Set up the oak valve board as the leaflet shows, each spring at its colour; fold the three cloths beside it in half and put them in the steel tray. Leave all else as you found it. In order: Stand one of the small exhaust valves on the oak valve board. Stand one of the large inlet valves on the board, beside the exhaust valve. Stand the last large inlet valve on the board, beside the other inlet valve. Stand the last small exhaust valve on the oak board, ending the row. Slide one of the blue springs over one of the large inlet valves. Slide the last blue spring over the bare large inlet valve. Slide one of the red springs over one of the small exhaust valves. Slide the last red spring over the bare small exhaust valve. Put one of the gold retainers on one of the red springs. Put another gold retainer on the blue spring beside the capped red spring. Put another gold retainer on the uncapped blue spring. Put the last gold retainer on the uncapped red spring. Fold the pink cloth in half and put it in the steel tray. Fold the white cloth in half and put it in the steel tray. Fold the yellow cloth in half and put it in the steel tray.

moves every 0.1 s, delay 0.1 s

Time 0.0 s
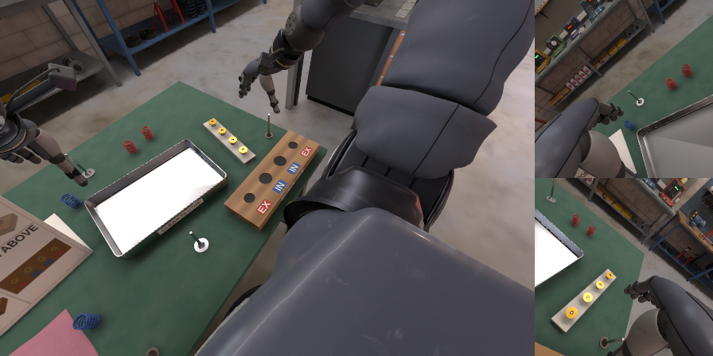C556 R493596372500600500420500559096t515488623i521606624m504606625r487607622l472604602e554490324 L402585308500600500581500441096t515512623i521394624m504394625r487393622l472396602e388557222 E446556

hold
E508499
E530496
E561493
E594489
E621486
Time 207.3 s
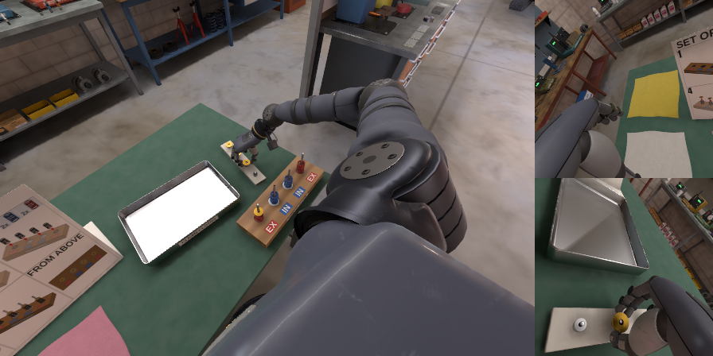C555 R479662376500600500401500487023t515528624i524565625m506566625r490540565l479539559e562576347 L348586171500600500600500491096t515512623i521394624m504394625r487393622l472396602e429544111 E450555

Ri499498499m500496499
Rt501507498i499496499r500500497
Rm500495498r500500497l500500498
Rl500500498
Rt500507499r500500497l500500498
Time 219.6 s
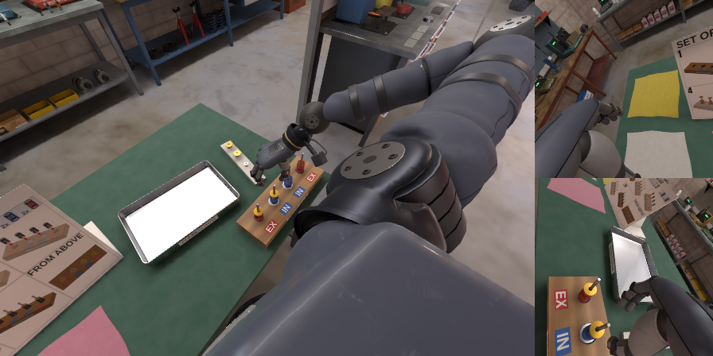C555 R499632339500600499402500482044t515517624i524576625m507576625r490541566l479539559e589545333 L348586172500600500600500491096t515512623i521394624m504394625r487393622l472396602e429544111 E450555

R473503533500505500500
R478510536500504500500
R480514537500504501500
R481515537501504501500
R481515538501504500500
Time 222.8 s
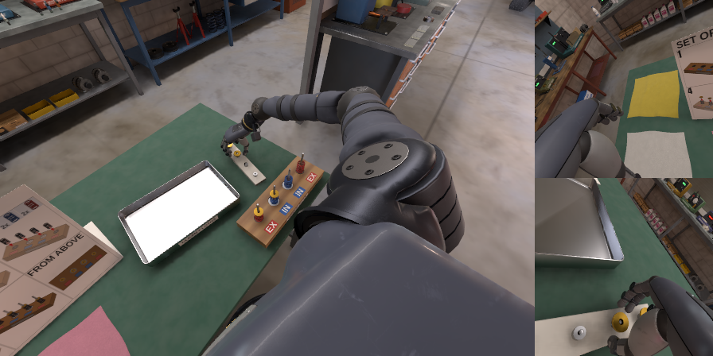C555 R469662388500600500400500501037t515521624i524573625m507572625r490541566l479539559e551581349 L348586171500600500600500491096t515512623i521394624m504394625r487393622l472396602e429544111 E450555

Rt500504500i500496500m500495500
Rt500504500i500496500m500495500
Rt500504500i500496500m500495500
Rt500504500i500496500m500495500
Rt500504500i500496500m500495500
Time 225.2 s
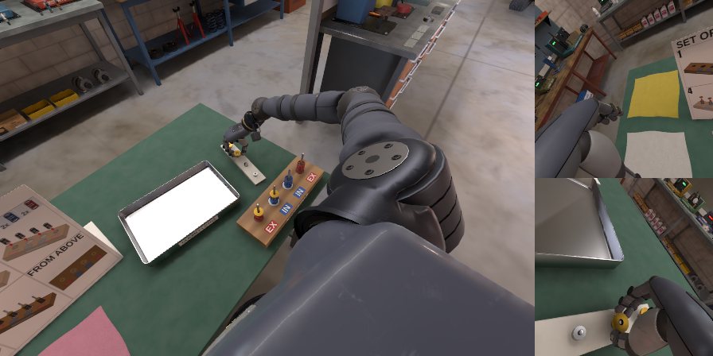C555 R469662388500600500400500501022t515527624i524563626m507565626r490542558l478541552e551581349 L348586171500600500600500491096t515512623i521394624m504394625r487393622l472396602e429544111 E450555

R500489500
R503483498
R508480494500499500500
R515481489
R520482484500499500500
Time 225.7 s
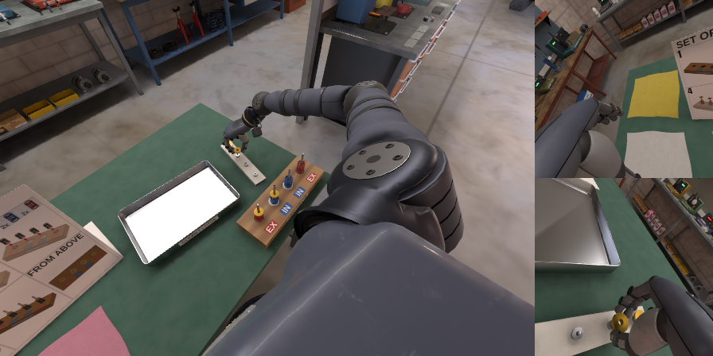C555 R471655386500600500400500500022t515527624i524563626m507565626r490542558l478541552e558575348 L348586171500600500600500491096t515512623i521394624m504394625r487393622l472396602e429544111 E450555

R522483482
R522484482500499500500i499496498m500495498
R523484482r500501499
R523484482499499500500i499496499
R522484483t501509498
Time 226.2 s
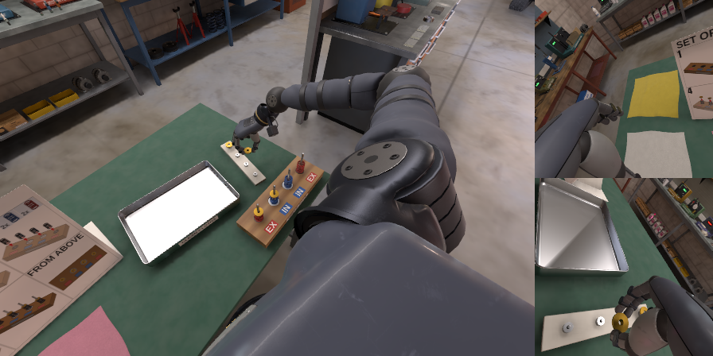C555 R484646376500600501400500499022t515527624i524563625m507565625r490542558l478541552e573564344 L348586171500600500600500491096t515512623i521394624m504394625r487393622l472396602e429544111 E450555

R522484482500498500500t501510498i499495499l500501499
R522483482t500508499i499496499m499496499
R522484482499499500500
R522484482499499500500
R523484483t501508498i500496499
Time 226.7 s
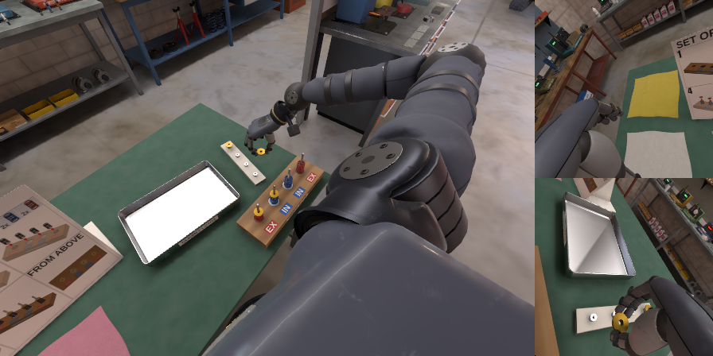C555 R496637367500600500400500496022t515527625i523563625m506565625r490543557l478542551e584551338 L348586171500600500600500491096t515512623i521394624m504394625r487393622l472396602e429544111 E450555

R523486482500499500500e518479483
R523489481
R524494481499499501500
R525500480499498500500
R522501482
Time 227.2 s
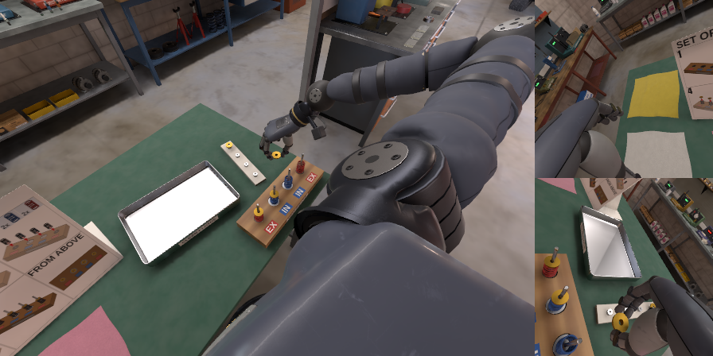C555 R509631356499600501400499494022t515527625i524563625m506565626r490543557l478542551e593540328 L348586171500600500600500491096t515512623i521394624m504394625r487393622l472396602e429544111 E450555

R518501485
R513501489
R509501493
R505501497
R501501499499499500500
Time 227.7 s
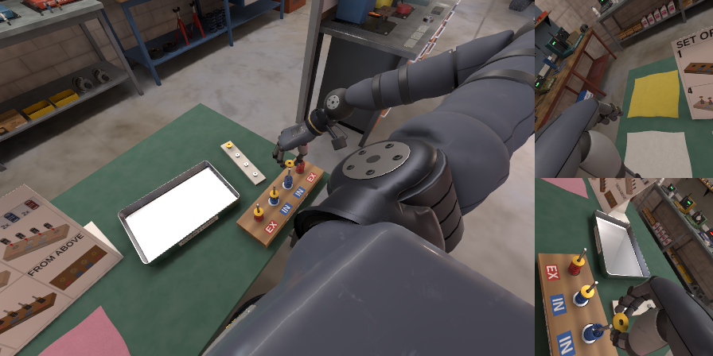C555 R517632350500600501400500493022t515527625i524563625m506565626r490543557l478542551e596537323 L348586171500600500600500491096t515512623i521394624m504394625r487393622l472396602e429544111 E450555

R500500500
hold
hold
R500503500501500500500
R500507500
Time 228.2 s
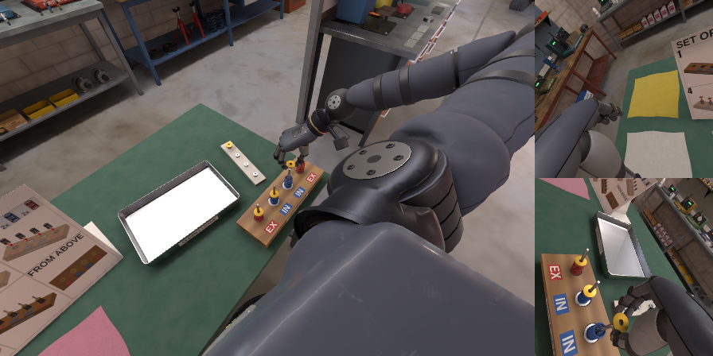C555 R517632350500600501400500493022t515527625i524563625m506565626r490543557l478542551e596537323 L348586171500600500600500491096t515512623i521394624m504394625r487393622l472396602e429544111 E450555

R500509500501500499500
R500508501502500499500
R500504500
R500501499
hold
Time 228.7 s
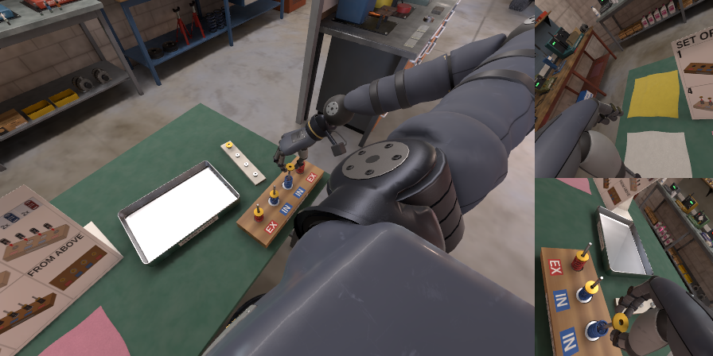C555 R517636350500600502400501493022t515527625i524563625m506565626r490543557l478542551e595538324 L348586171500600500600500491096t515512623i521394624m504394625r487393622l472396602e429544111 E450555

R500500500
hold
hold
R500501500
R500502500
R500502500
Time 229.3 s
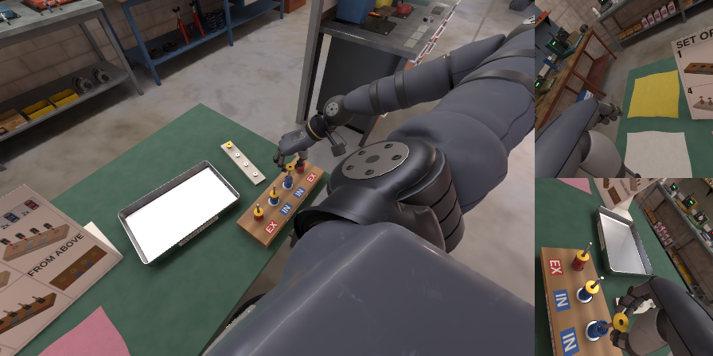C555 R517636350500600502400501493022t515527625i524563625m506565626r490543557l478542551e595538325 L348586171500600500600500491096t515512623i521394624m504394625r487393622l472396602e429544111 E450555

R500503500
R500503500
R500503500
R500503500
R500503500t500507498l501499501
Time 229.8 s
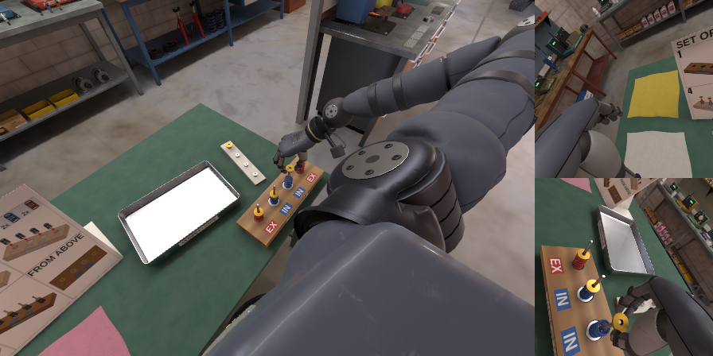C555 R517638350500600502400501493022t515527625i524563625m506565626r490543557l478542551e594539325 L348586171500600500600500491096t515512623i521394624m504394625r487393622l472396602e429544111 E450555

R500503500
R500503500
R500502500
R500502500
hold
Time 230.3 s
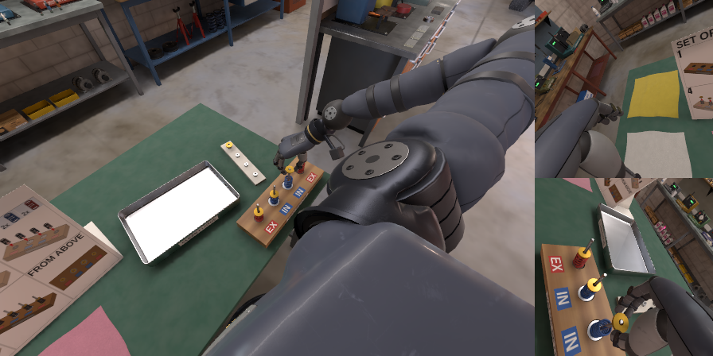C555 R517639350500600502400501493022t514527624i524563625m506565626r490543557l479541552e594540326 L348586171500600500600500491096t515512623i521394624m504394625r487393622l472396602e429544111 E450555

hold
hold
R500501500
R500503500
R500505499
R500506500
